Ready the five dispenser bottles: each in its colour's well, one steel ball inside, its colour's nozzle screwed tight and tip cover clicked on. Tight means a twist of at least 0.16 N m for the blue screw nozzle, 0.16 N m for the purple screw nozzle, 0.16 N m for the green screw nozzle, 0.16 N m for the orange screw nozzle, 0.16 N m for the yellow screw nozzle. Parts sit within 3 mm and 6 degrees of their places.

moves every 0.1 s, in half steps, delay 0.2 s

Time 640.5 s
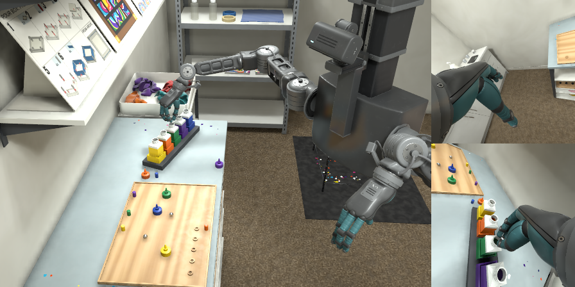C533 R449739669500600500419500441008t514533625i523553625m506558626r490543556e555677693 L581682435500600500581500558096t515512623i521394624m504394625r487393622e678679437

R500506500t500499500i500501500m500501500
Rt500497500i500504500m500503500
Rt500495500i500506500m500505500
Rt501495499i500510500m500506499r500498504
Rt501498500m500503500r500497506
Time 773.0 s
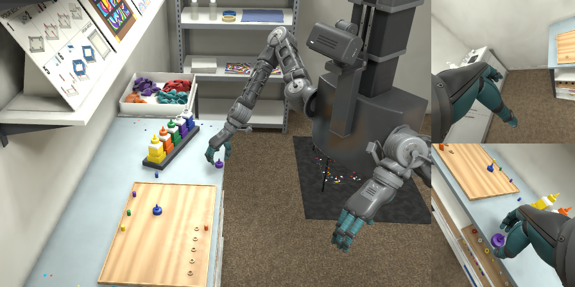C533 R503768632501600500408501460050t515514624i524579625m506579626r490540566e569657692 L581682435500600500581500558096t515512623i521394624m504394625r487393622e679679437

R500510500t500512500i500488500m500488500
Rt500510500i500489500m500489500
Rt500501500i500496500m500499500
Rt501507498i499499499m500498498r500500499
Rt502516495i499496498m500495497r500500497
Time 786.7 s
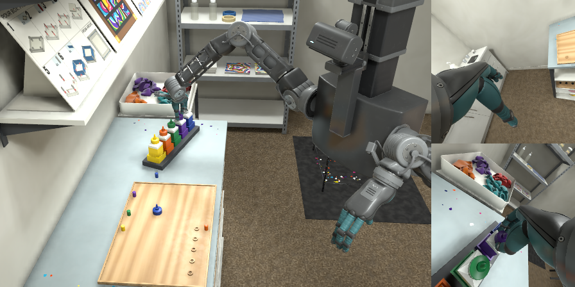C533 R456744687501600500513500599026t516526624i525567625m506568625r490543556e525639659 L581682435500600500581500558096t515512623i521394624m504394625r487393622e679679437

Rt500504499i500498499m500498499
R500500500500498500500t500499500i501501500m500501500
Rt500498500i501503500m500503500
R500500500500496500500t500496500i500505500m500505500
R499500502500494500500t500489500i500513500m500512500r500498504
R499500502500486500500t499491500i499510500m500509500r500497506
R500500500500450500500i499506500m500505500r500498508e524472499
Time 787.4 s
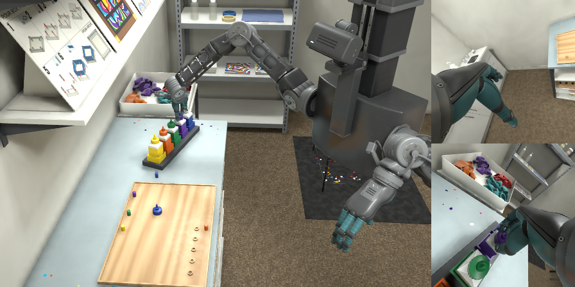C533 R457744687501600500511500599033t516523624i525570625m506571625r490543556e525639659 L581682435500600500581500558096t515512623i521394624m504394625r487393622e679679437

R500500500500412500500
R502498501500392500500i500499500r500500504
R502498501500388500500e550468515
R501500498497388501500
R501500498497390501500t500501500
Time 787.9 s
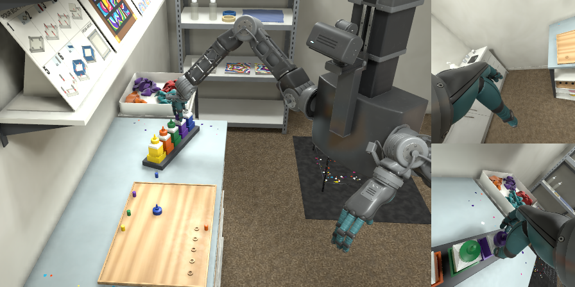C533 R456744687501600501458500591051t515514624i524580625m506580625r490540565e532633661 L581682435500600500581500558096t515512623i521394624m504394625r487393622e679679437

R500500500499398502500
R497496503501406503500e471496470
R497498501500404500500e470514489
R502500501499396497500
R502502501498392499500
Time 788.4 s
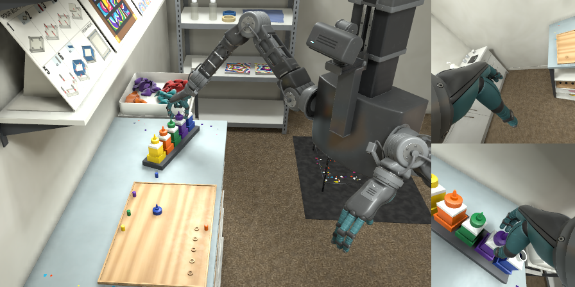C533 R456744687500600501402500519050t515514624i524579625m506580625r490540566e535629660 L581682435500600500581500558096t515512623i521394624m504394625r487393622e679679437

R500500500498390499500
R500500500498388499500
R498500499498388499500
R501502498498390499500e461590520
R501502498498394499500
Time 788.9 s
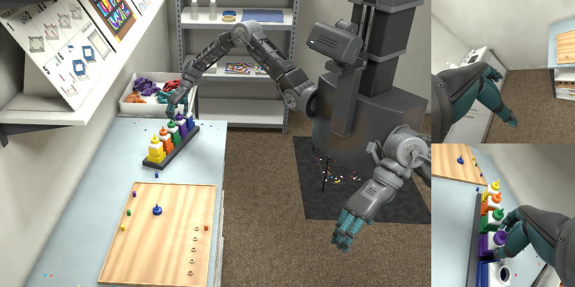C533 R456744687501600501429501430050t515514624i524579625m506580625r490540566e529642666 L581682435500600500581500558096t515512623i521394624m504394625r487393622e679679437

R500500500498418499500
R501500503498456499500
R502500501500486500500
R501500498
R498498499500500500500
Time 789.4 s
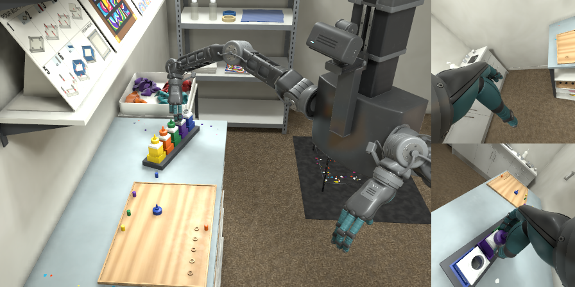C533 R456744687501600500499500400050t515514624i524579625m506580625r490540566e521662669 L581682435500600500581500558096t515512623i521394624m504394625r487393622e679679437

hold
hold
hold
R501500498500502500500t500512500i499488500m500488500
hold
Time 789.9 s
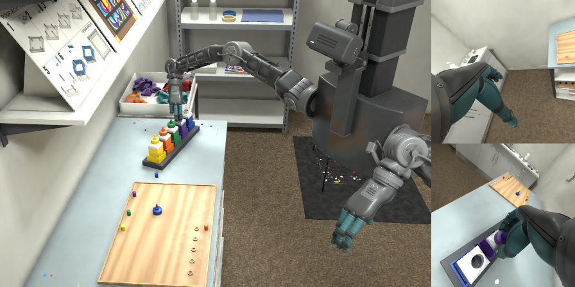C533 R457744687501600500500500400050t515514624i524579625m506580625r490540566e521662669 L581682435500600500581500558096t515512623i521394624m504394625r487393622e679679437

R501500498501504503500t500511500i500488500m500488500
Rt500510500i500495500m500490500
R500500500500504500500t500502499i500498499m500499499
R500500500500512500500t501511496i499495498m500496497r500501498
R499502497500546500500t502519494i499491497m500492496r500500497
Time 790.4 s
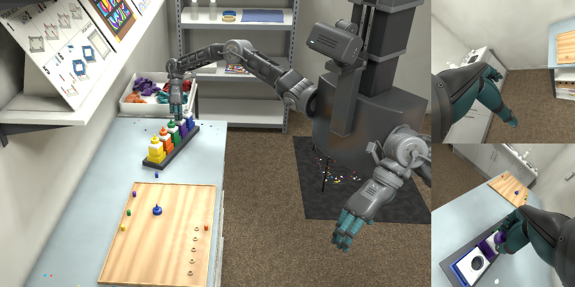C533 R457744686500600500498500400028t515524625i524568626m506567627r490540566e522660669 L581682435500600500581500558096t515512623i521394624m504394625r487393622e679679437

R499500497500586500500t503521494i498490498m500491497r500500497e528424490
R501500503500608500500t503521494i498490497m500490496r500500497
R501500503500612500500r500500497
R501500503499612502500i499489497r500500497
R499500502499612502500m499490497r500501497e528430469
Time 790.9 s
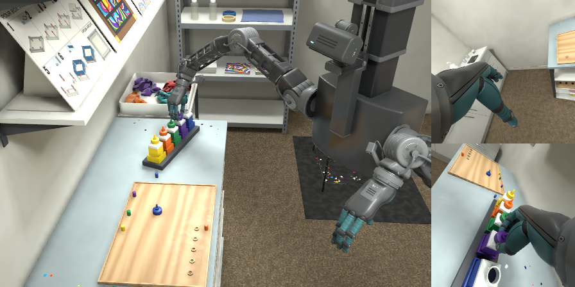C533 R456744686501600500440501420027t515526624i524567625m507567625r490540562e527647667 L581682435500600500581500558096t515512623i521394624m504394625r487393622e679679437

R500500500500612500500
R500500500503610499500
R499500502502608501500r500501498
R501500503502608501500e536494524
R502502501501608498500
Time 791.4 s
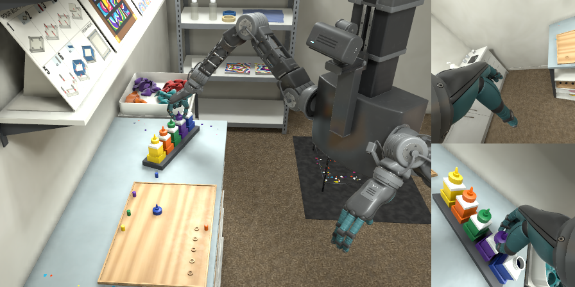C533 R456744686500600500400500508026t515526624i525567625m506567625r490541558e534631661 L581682435500600500581500558096t515512623i521394624m504394625r487393622e679679437

R500500500501610498500t503520494r500501499
R498500499502610501500
R497502501502612501500
R497502501501612498500
R500502500501606498500
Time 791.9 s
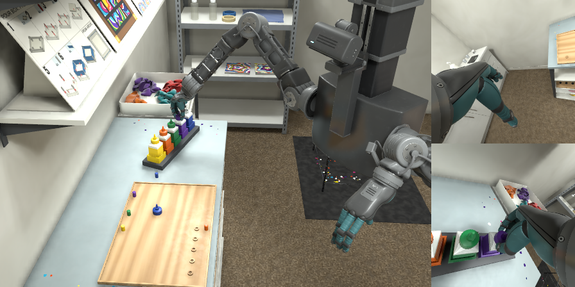C533 R457744686500600500452500587026t515526624i525567625m506567625r490543556e535632662 L581682435500600500581500558096t515512623i521394624m504394625r487393622e679679437

R500502500501570498500
R500502500501530498500
hold
hold
hold
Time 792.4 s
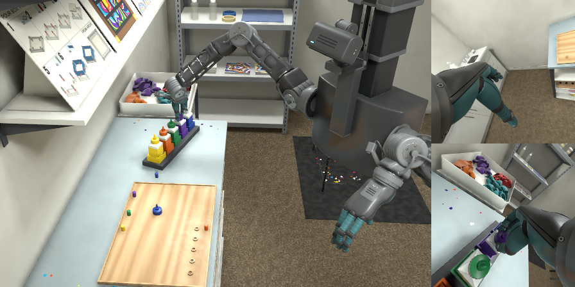C533 R457745686501600500512500599026t515526624i525567625m506567625r490543556e526641662 L581682435500600500581500558096t515512623i521394624m504394625r487393622e679679437

R502500501500498500500t502514496i498493498m500493497
Rt501504499i499498499m500498499
R500500500500498500500t500499500i500501500m500501500
R499500502500496500500t500497500i501503500m500504500
R500500500500494500500t500495500i501506500m500506500
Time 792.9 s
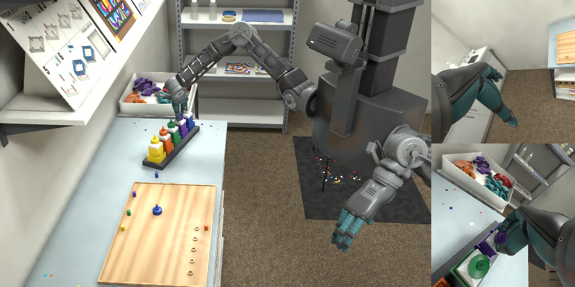C533 R457744686501600500511500599028t516524624i524567625m506567625r490543556e526641662 L581682435500600500581500558096t515512623i521394624m504394625r487393622e679679437

R500500500500486500500t500489500i500512500m500512500r500498505
R500500500500450500500t500492500i499509500m500509500r500499505e523472497
R499498502500412500500m500505500r500499505
R502498501500392500500r500499505e552456507
R500500500500388500500r500499505
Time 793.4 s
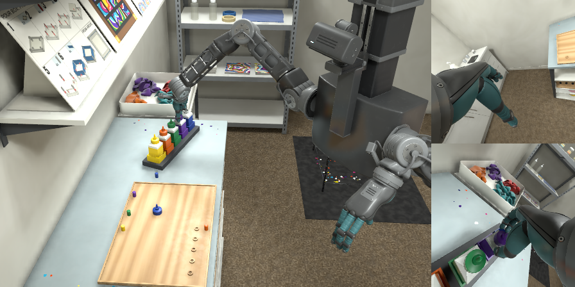C533 R457745686501600501486500599050t515514624i524579625m506579625r490542560e528638662 L581682435500600500581500558096t515512623i521394624m504394625r487393622e679679437

R500500500498388499500
R502500501498390499500e524484504
R499498502499400502500
R498498499499410502500e465492464
R498498499499412502500
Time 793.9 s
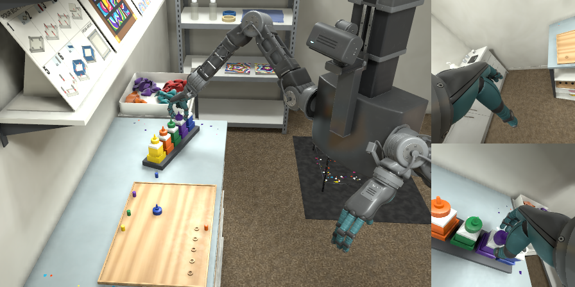C533 R457745687501600501410501543051t515514624i524579625m506580625r490541566e539631665 L581682435500600500581500558096t515512623i521394624m504394625r487393622e679679437

R502500501498404499500
R500502500498394499500
R500502500498388499500
R500500500498388499500e467570527
R501500498498390499500
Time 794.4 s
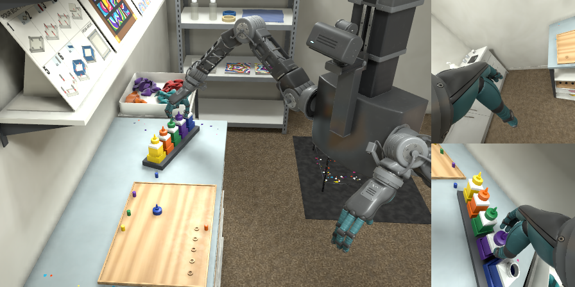C533 R456744686501600501410501457051t515514624i524579625m506580625r490541566e532634662 L581682435500600500581500558096t515512623i521394624m504394625r487393622e679679437

R499500497498390499500
R499502497499392497500
R502500501501410498500
R501500503500448500500
R502500501498480499500
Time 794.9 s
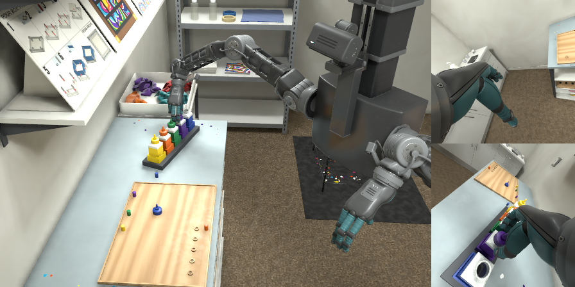C533 R456745686501600501486501401051t515514624i524579625m506580625r490541566e523655668 L581682435500600500581500558096t515512623i521394624m504394625r487393622e679679437

hold
R498500499500500500500
hold
hold
hold
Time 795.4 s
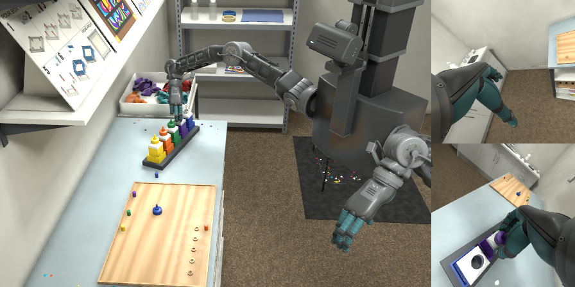C533 R457744687501600500501500400051t515514624i524579625m506580625r490541566e521662669 L581682435500600500581500558096t515512623i521394624m504394625r487393622e679679437

R500500500500502500500t500510500i500491500m500491500
R500498500499504502500t500512500i500488500m500488500
Rt500511500i500489500m500488500
R500498500500504500500t500509500i500489500m500488500
R500500500500504500500t500498500i500501500m501500500
R500502500500510500500t500506498i499499499m500498498r500500499
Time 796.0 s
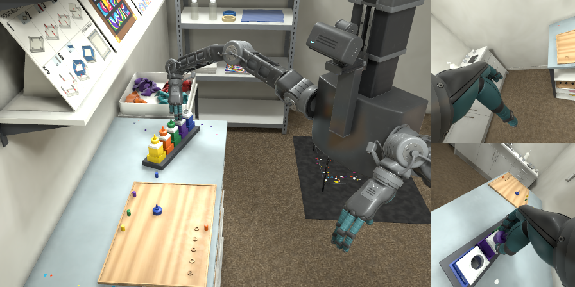C533 R456744687500600500499500400029t515524624i524568625m506568626r490541566e522661669 L581682435500600500581500558096t515512623i521394624m504394625r487393622e679679437

R498502499500546500500t501515496i498496498m500495497r500500497e514456493
R498502499500586500500t502521494i499491497m499491496
R500500500499610502500t502518495i499491498r500500497
R502500501499614502500t503519495i499490498m500489497r500500497e538408477
R502500501500614500500
